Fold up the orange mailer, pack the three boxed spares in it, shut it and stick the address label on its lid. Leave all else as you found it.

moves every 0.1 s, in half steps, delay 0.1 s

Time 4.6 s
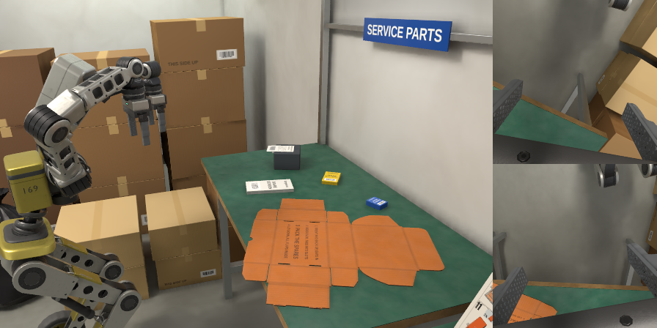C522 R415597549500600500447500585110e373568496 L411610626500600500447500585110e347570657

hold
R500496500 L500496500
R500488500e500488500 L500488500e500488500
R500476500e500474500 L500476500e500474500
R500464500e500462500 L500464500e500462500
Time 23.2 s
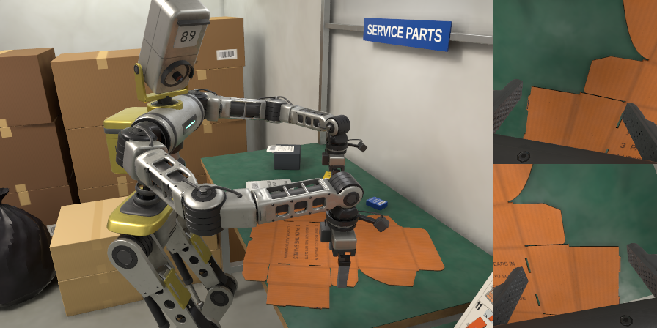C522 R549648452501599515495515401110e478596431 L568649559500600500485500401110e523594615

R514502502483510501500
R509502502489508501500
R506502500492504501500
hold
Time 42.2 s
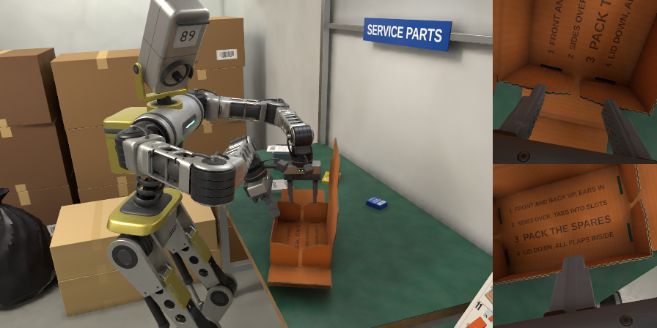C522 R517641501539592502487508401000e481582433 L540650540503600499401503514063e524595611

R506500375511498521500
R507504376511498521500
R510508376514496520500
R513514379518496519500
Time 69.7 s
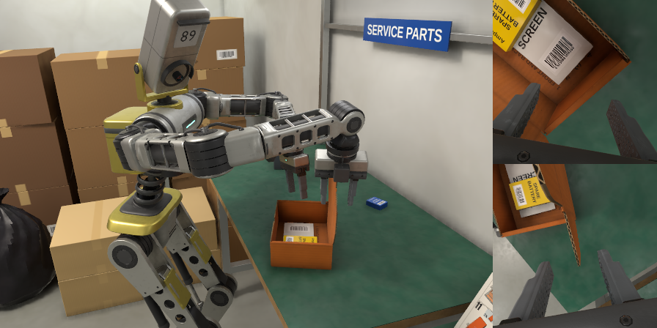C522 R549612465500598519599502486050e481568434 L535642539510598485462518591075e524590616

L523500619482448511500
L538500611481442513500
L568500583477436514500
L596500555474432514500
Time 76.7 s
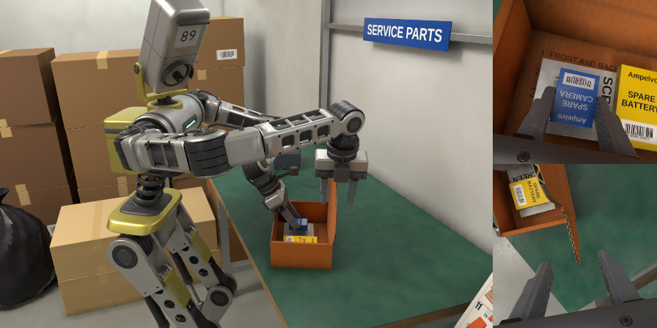C522 R549612465500598519599502486050e481568434 L533659520556583492486500401043e523607593

L498508499
hold
hold
L500492500
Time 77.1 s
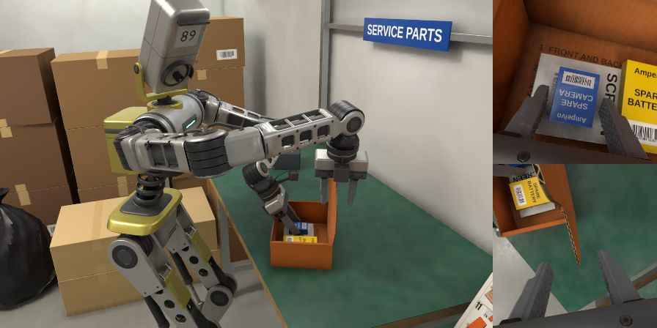C522 R549612465500598519599502486050e481568434 L533662519556583492486500401057e522608593

L500458500
L500422500
L500404500
L502406504502504501497e517436505
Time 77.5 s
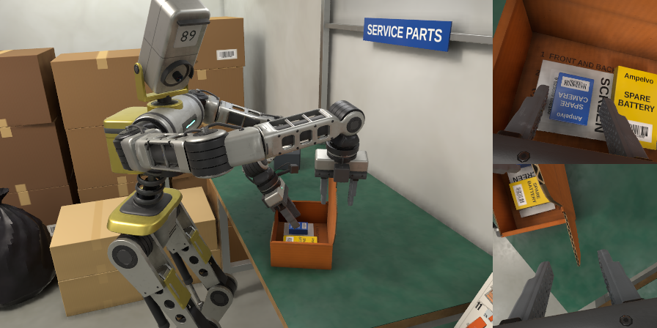C522 R549612465500598519599502486050e481568434 L533653519556583492485500401057e523605593

L507420522508528507500e515428540
L513432543512554511500
L514438557515568513497
L512440559515572513495
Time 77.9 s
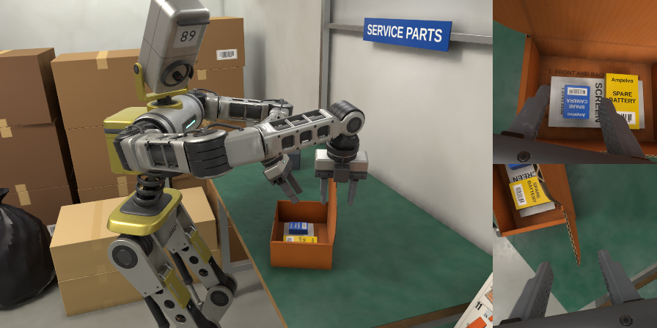C522 R549612465500598519599502486050e481568434 L534636524550585486466504406054e526591602

L514440557515572513500
L514440557517572515500
L519444557517572515500
L528448553518572513500
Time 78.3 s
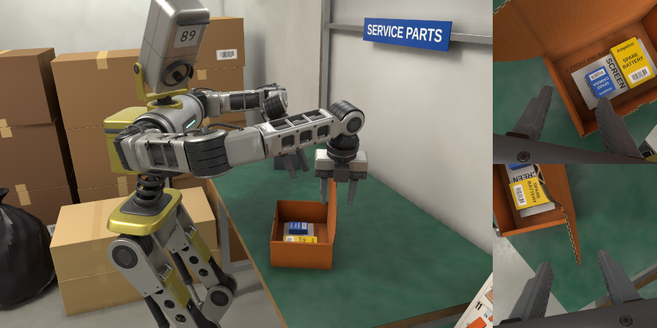C522 R549612465500598519599502486050e481568434 L537623536530592474423507436049e522583622

L550458544516572512500
L573470532515570513500
L591482521515566513500
L596488512515562510500
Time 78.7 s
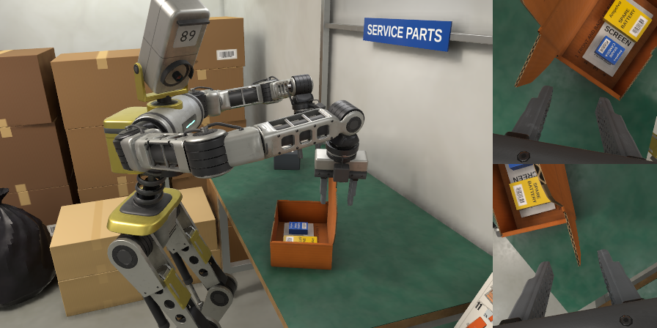C522 R549612465500598519599502486050e481568434 L547613546507597475401503483049e520579625

L566494507510542506500
L527500502504518501500
L504502501501504498500
hold
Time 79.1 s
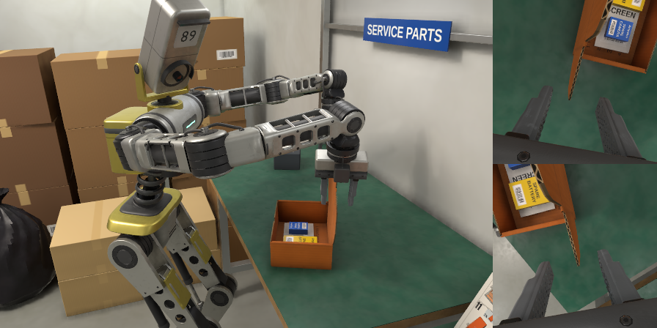C522 R549612465500598519599502486050e481568434 L561612548495598481401497514049e524577615

R500502500
R499516502 L500518497
R499534504 L500538494
R499546507 L499550492
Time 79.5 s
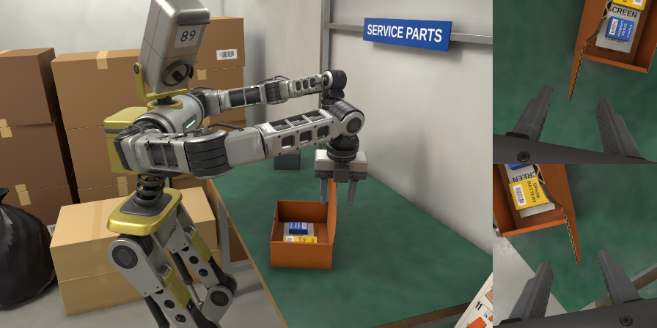C522 R549613465500598519599502486050e481568434 L561613548495598482401498514049e524578615

R498548506500500500460 L498550490500500500460
R496532505500502500460 L497532495500498500460
R495514503500508500460 L494512498500492500460
R485500505498534499479 L484500500500466497500
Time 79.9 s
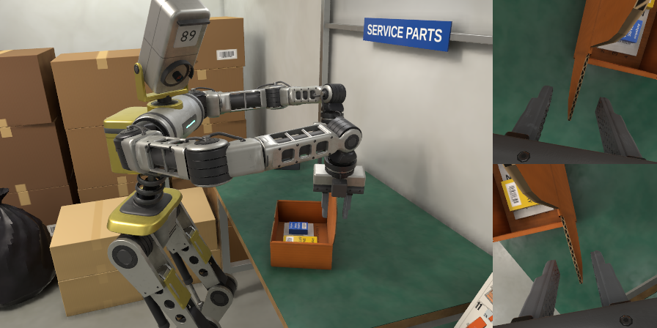C522 R549622466500598519599503485021e480572433 L560622546495598482401498514049e524582615

R471498509497566497500 L470500501501434496500
R466498515498582496500 L461500495501418496469
R466500521500586497500 L461500490500414497500
R472500526500588497500 L465500482498414499500
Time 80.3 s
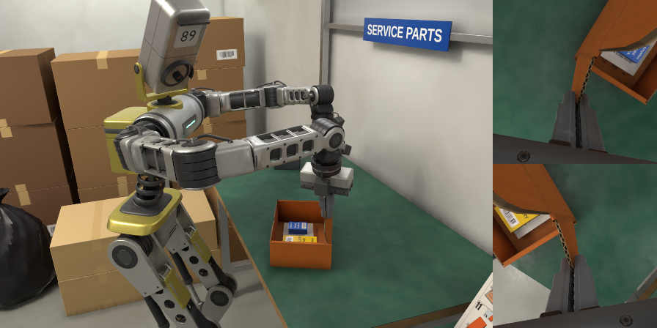C522 R544622468510598516585500448002e474571428 L555622546505598482403500474002e523582620

R475500531500588497500 L469500478498412499500
R479500533501586498500e500478506 L473500473498412496500e508484473
R485502535501586498500 L475502470498414496500
R488502538501586496500 L478504467495414496500
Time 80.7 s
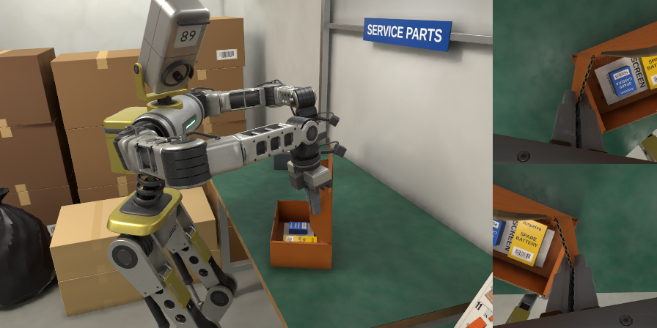C522 R538623474520598507538499407002e471568426 L548623542517598488438501422002e523580618

R490504536502584491500 L481506467494416492500
R485510529503566487500 L476510476492434488500
R476518521503542481500 L469518486492460482500
R468526512500520476500 L466526497491480476500
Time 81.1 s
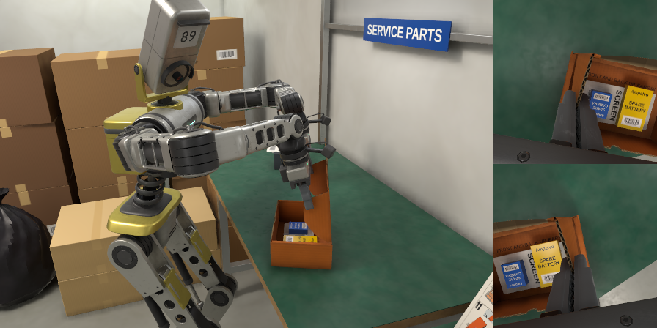C522 R536624481528596495481501402002e474565429 L544624535528596497491500400002e525579609

R462534507500506473500 L463534502493494475500
R462540504498502472500 L463542505494500473500
R465546504497500473500e485524484 L466546505494502473500
R469548499494494473500e486530485 L471548509497508473500
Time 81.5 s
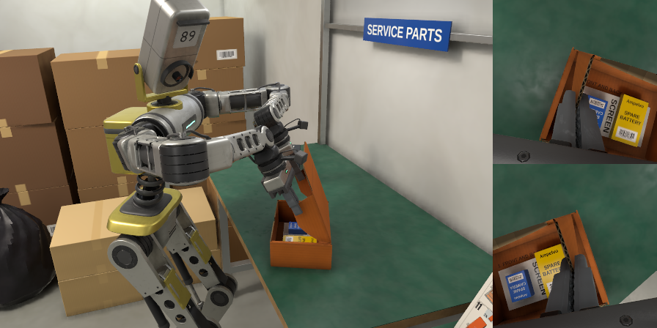C522 R529629483549587492474506404002e469569425 L537629535550587495498495400002e526581609

R473548495487486475500e489536488 L477550511504514474518
R481536494489488485500e491526489 L485538508506512484500
R493520496
hold
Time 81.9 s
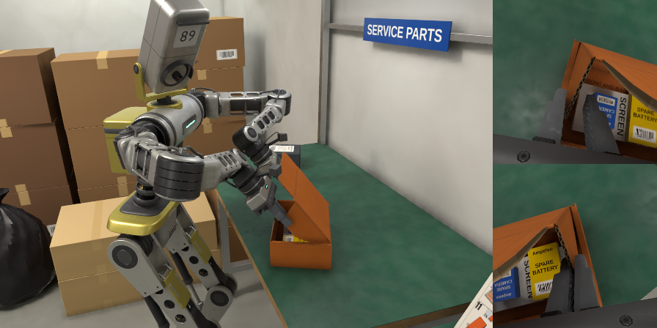C522 R524636483566574491482504402002e467575422 L532637537566575491490497401020e526586607

L499500502499500504506
L481490507497504519500
L458474514494510537506
L463468524476516546500
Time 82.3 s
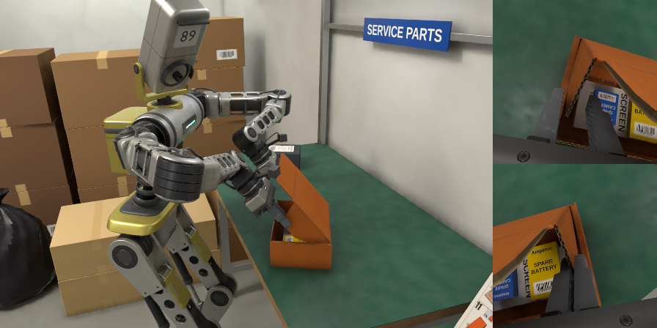C522 R524637483566574491482503402002e467575422 L530637538561578490489496401026e525585609

L482472532456516544500
L496474541443516541505e405514678
L497470543437516541500e382512662
L497464540433514543505e374516632
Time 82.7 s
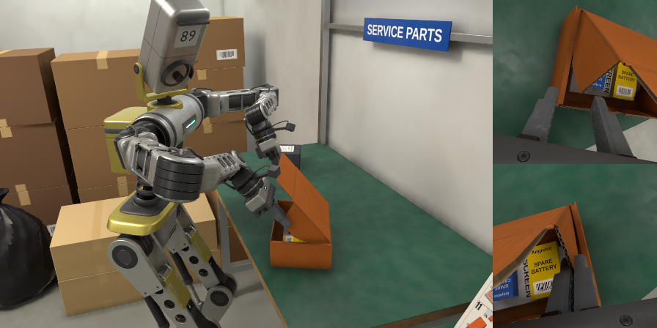C522 R524637483566574491482503402002e467575422 L525631544532586461483465408037e514586637

L499460528429506547500e390518592
L502456513428498551504e417524558
L505452491430488556500e452526527
L504450474432480560504e475528510
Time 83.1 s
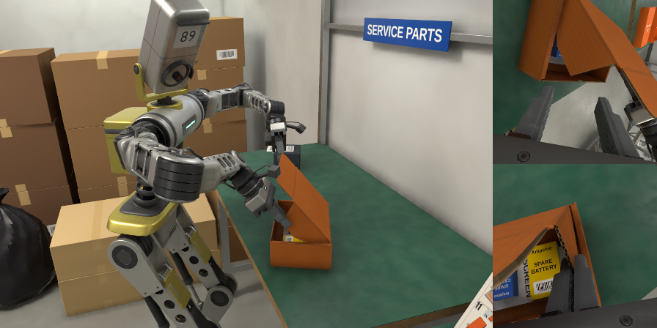C522 R524637483566574491482503402002e467575422 L524622550503562421499421438046e491590659

L505450464435474562500
L508452464439474564500
L507468474459482544500
L504488490483492520500
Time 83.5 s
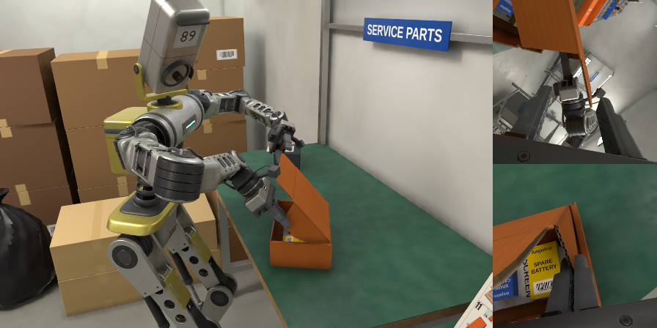C522 R524637483566574491482503402002e467575422 L526612544501519402545412484050e487597660

hold
hold
L498504475500502503493
L501506450500502506486
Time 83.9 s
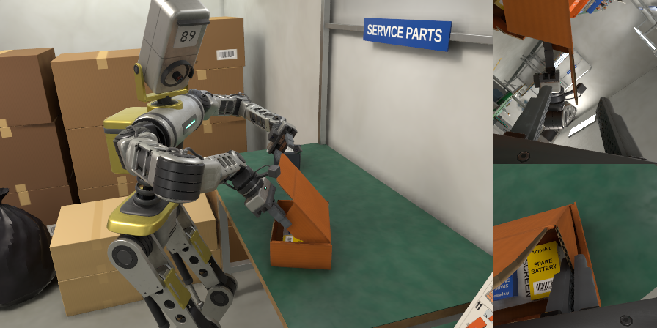C522 R524637483566575491482503402002e467575422 L526611543504511401552415492050e487599659

L503508439500502506500
L501508445500502506500
L499504465
R501506498500500503518 L499502489502500504464
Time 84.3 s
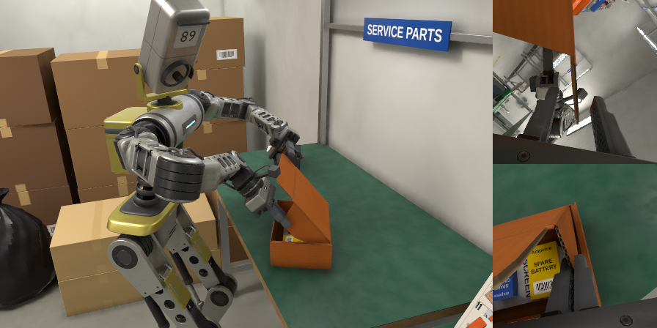C522 R524637483566575491482503402002e467575422 L526612532501511401556417491036e496602652

L499504502502500513500
R497504497502500507519 L497504503504500520500
R479486497509496524500 L497504500
R459470496515488537505 L496504502500500497500
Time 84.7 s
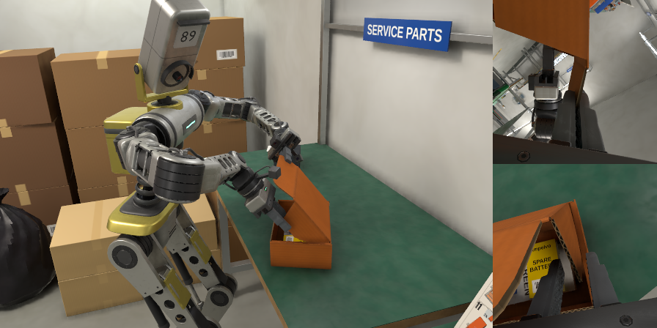C522 R523638483564576491482504402026e467575422 L526613530500513401563423490002e498601651

R462466483507466538500 L496504502498500490500
R479474463493444529505 L499502502498500490500
R488480453487432524500
R488482450487428524505 L500500500
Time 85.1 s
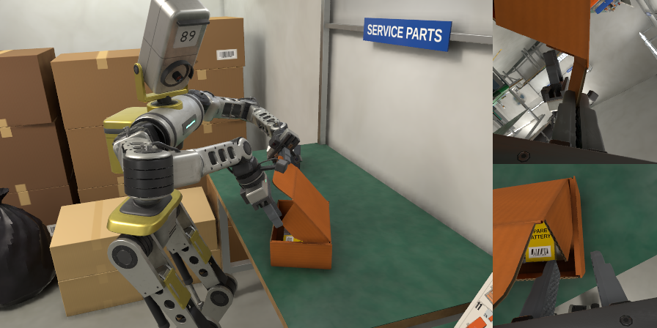C522 R517631479544589505504504400036e453571417 L525613531501513401561421490002e497602652

R487480448487426524500 L500500500500500497500
R487478448486424522508e486490498 L499502502500500494500
R494474473484426510500 L493510502495500469500
R505466504483428495509 L485522502490500438500
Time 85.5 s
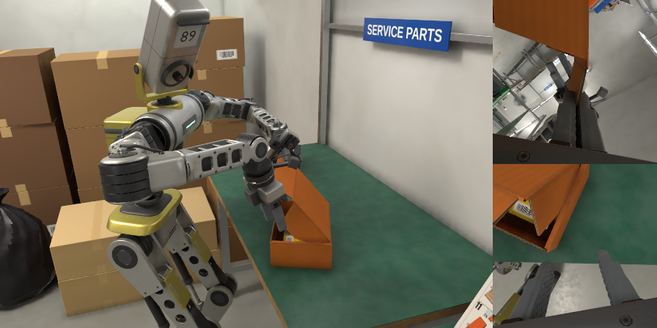C522 R514627468523596515554500416049e445570415 L525613531501512401559420491002e497602652

R510462522482430487500 L482528503488500420500
R513462527483430485508 L485530502486500416500
R514466542484432488500 L490532502486500416500
R518474558485438490500e548468524 L494534500486500416500
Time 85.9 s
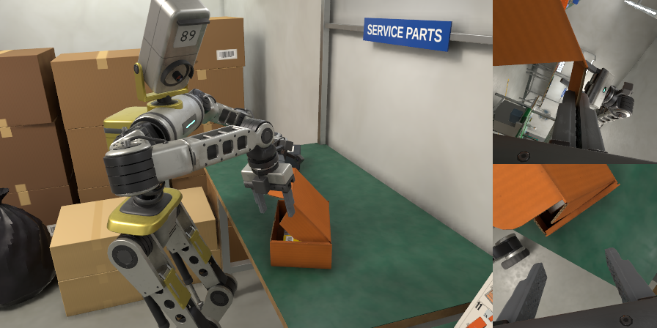C522 R516619471522597514588487454066e449567416 L522619531505503400513401498002e489615651

R519492581490458494500e566462537 L497534500486500416500
R521510601496482499500 L500534500486500416500
R521520609496496502500 L504532498486498416500
R522524612 L507530498486498422500
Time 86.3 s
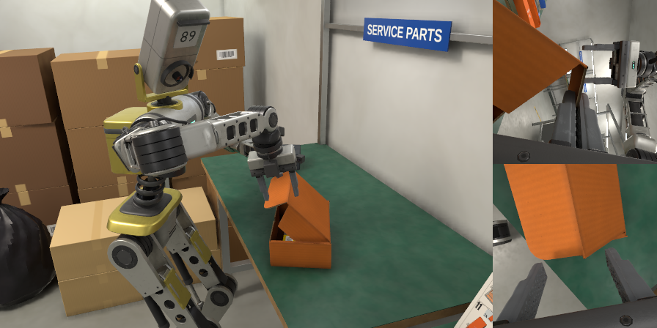C522 R519617487522597513597480485066e463560423 L521626531502491400454412508002e478633644

R520528608499502502500 L505520497491498447500
R521530598499502502494e577490579
R516536567
R512540532 L498498499500500500518
